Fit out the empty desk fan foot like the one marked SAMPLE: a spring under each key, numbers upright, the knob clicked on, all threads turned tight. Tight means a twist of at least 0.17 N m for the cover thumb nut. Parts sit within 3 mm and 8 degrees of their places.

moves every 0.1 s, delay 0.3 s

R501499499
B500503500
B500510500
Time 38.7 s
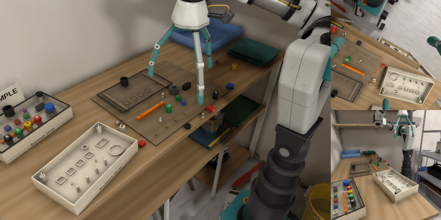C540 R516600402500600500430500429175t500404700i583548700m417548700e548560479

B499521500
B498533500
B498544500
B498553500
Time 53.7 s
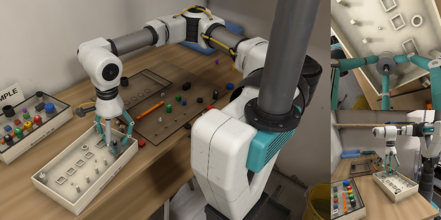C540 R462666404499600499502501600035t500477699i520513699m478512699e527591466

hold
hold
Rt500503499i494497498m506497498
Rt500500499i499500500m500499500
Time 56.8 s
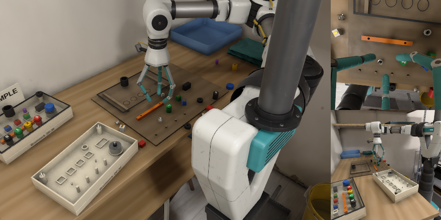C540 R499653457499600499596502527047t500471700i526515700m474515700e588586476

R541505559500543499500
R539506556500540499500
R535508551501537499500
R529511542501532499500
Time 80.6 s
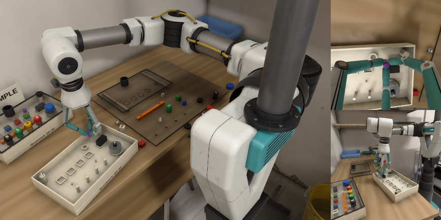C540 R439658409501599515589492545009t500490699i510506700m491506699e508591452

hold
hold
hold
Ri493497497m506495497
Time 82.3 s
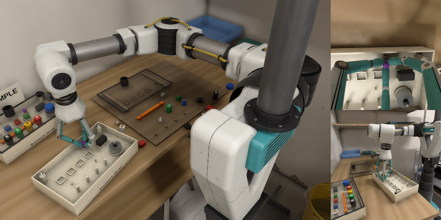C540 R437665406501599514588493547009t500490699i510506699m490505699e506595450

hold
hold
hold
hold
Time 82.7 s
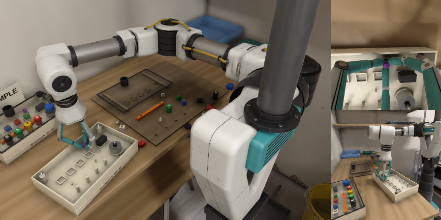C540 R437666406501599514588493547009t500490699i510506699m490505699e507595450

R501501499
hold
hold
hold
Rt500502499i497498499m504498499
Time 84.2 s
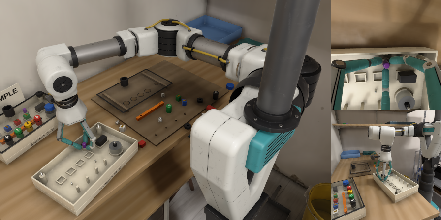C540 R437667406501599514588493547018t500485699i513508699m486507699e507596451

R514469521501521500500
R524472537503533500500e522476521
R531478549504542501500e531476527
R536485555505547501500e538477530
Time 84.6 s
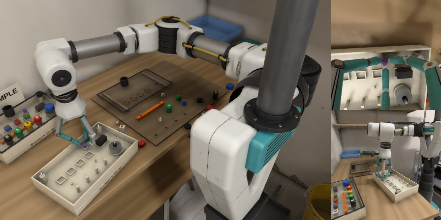C540 R439661409502599514592493539020t500484699i514508699m486508699e508592452

R538493558506550502500e541477529
R537502555507550502500
R533511549508549502500
R525519537507542502500
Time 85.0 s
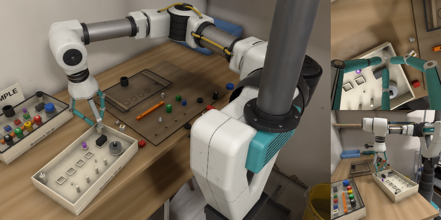C540 R450655425508598516599493491020t500484699i514508699m486508699e519585461

R515525523506534501500
R508523512505523501500
R503515503
hold
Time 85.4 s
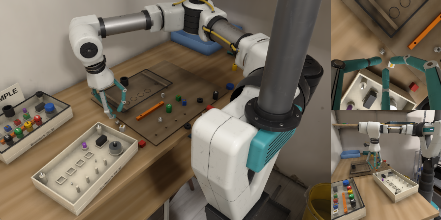C540 R459660439514597518583498445020t500484699i514508699m486508699e528585466

hold
hold
R500499499500500500500
Rt500498500i498499501m502499501
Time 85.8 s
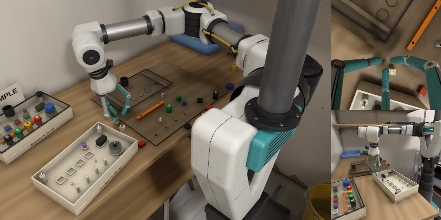C540 R460664441516597519577500436020t500484699i514508699m486508699e528587466

R500499499
hold
Rt500498500i498498500m503499500
Rt500498500i498498500m503499500
Rt500498500i498498500m503499500
Rt500497500i497498500m503498500
Ri497498500m503498500
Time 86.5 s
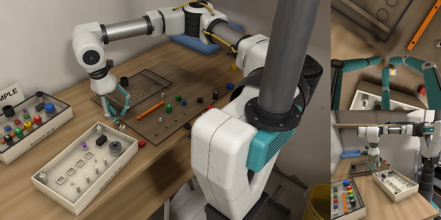C540 R460664441516597518577500436018t500481699i511507700m489506700e528587466

Rt500497500i497498499m503498499
Rt500497500i497499499
Rt500497500
Rt500497500
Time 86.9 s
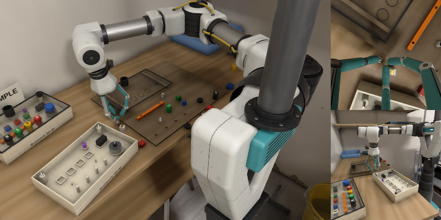C540 R460664441516597518577500436014t500477699i508504700m493504700e528587466

Rt500497500
Rt500497500
hold
R500501499500501500500
R499505499500503500500
R499508499500504500500
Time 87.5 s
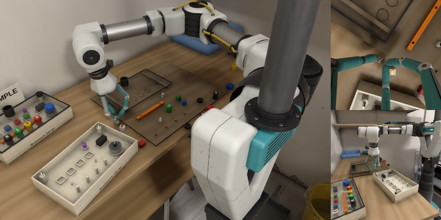C540 R460664441516597519577500436016t500471700i506504699m494503699e528587466

R498510498
R499513498
R499516498
R500517499
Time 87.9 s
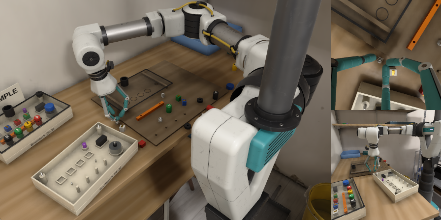C540 R460666441516597518575500434016t500471700i506504699m494503699e528588466

R500516499
R499512499
R499508499
hold
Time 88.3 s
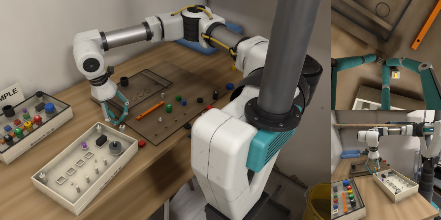C540 R460672441517597518574500433016t500471700i506504699m494503699e528591466

R499501500
hold
hold
hold
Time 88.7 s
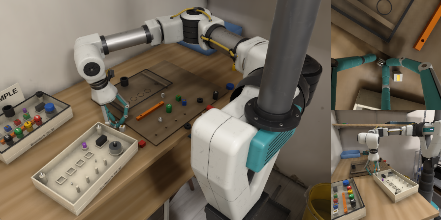C540 R460674441516597518574500433016t500471700i506504699m494503699e527592466

hold
Rt500502501
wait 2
Rt500503500
Rt500504500
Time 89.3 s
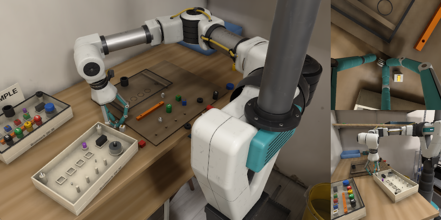C540 R459674441516597518574500433015t500472700i506504699m494503699e527592466

hold
Rt500504500
Rt500504499
Rt500504499
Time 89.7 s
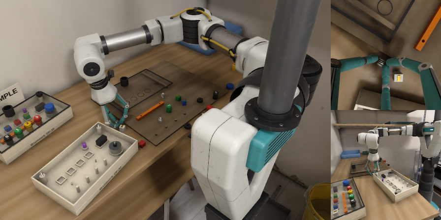C540 R459674441516597518574500433012t500477700i506504699m494503699e527592466

Rt500505499m501499500
Ri499498500m502498500
Ri499497500
Rt500504499i500496500
Rm501496499
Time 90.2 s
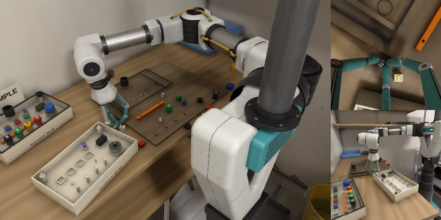C540 R459674441516597518574500433011t500480700i506505700m494504700e527592466

R500493498i498496499
R501482498
R509473505498500502500
R523471518493500506500
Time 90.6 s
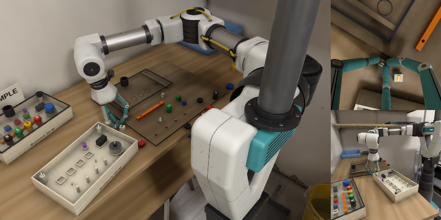C540 R459674441516597518574500433010t500480700i506504700m494504700e527592466

R539475532488500510500
R552482544485500513500
R559487549482500515500
R562491551481500516500
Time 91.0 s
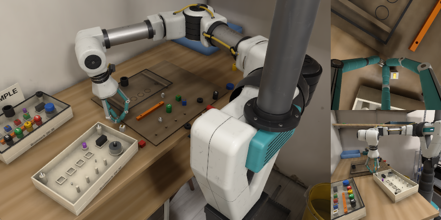C540 R463667443513598514574500433010t500480700i506503700m494503700e538589471

R563494551480500517500
R563497551479500518500e616514494
R562499551478500519500e607512485
R562501552478501519500e594509479
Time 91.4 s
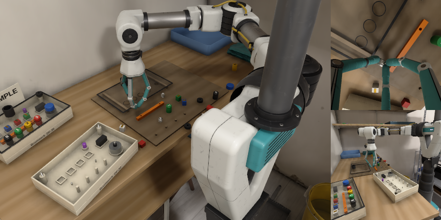C540 R480663458496600495575499433010t500480700i506503700m494503700e575593478

R562502552479501519500e578506477
R561505552480501518500
R559507549481500517500
R554510545483500516500
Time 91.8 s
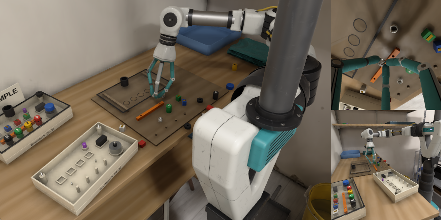C540 R499663472476593472575499434010t500480700i506503700m494503700e606596472

R544514536485500514500
R531518525489500511500
R518519514493500507500
R508516506
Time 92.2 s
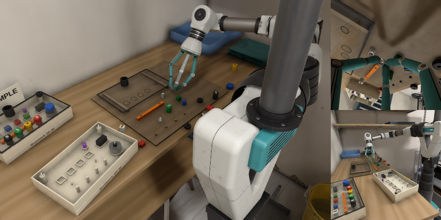C540 R517665486459579454575499433010t500480700i506503700m494503700e618598466

R503511500
R500506499
R500504498500500500500
hold
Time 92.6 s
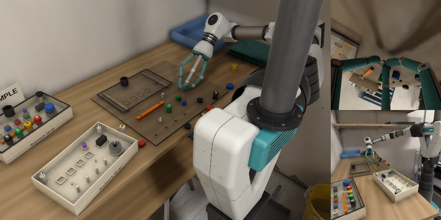C540 R523670491453571447575500433010t500480700i506503700m494503700e619601466

hold
hold
hold
hold
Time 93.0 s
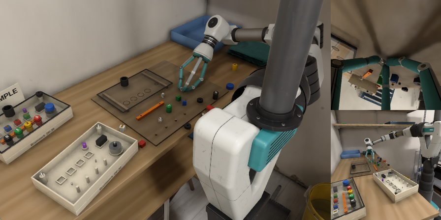C540 R523672491453571447575500433010t500480700i506503700m494503700e618601466

R500498498
hold
hold
Rt500498499i500500499m501500499
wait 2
Rt500497500
Rt500495501i499500500
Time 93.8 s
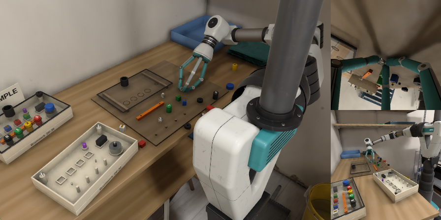C540 R523672491453571447575500433012t500477699i506504699m494503699e618601466

hold
Rt500496500
hold
hold
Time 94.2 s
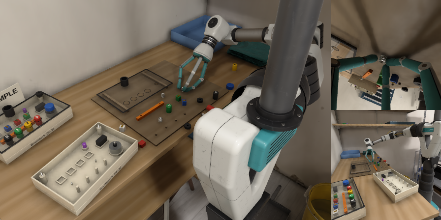C540 R523672491453571447575500433015t500473700i506504699m494503699e618601466

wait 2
R501498497
R503497496
R504491497
R505483500
R504473502
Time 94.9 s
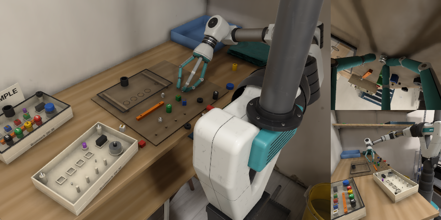C540 R523672491453571447575500433016t500471700i506504699m494503699e619601466

R504468503
R503474502
R502483500
hold
